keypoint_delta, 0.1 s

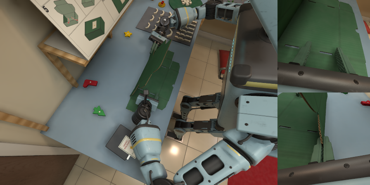R 123 694 614, -38 40 -83, -90 -37 23, 2. L 110 709 323, 34 50 80, 92 0 -39, 56. Base. Camera 726, 4 91 41, 100 -5 0

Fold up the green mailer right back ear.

R493504504500485493507501496 L502512500500505498500506497
